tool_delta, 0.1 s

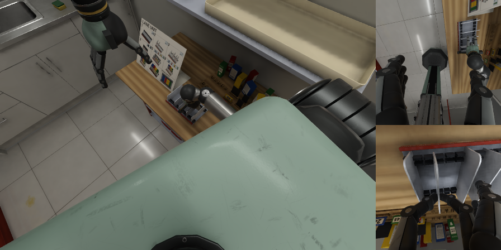R 40 736 457, 16 94 31, -73 -10 68, 0, tips 0 -8 145, 23 79 145, 0 7 146, -23 79 145. L -190 318 328, 0 100 0, 86 0 52, 126, tips 0 76 145, 23 -74 147, 0 -74 147, -23 -74 147. Base. Head -31 66. Camera 820, 0 91 40, 100 0 0

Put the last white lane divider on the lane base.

R502500504500500500500t500510496i500500500m500485493r500500500 L500500500 B500500500
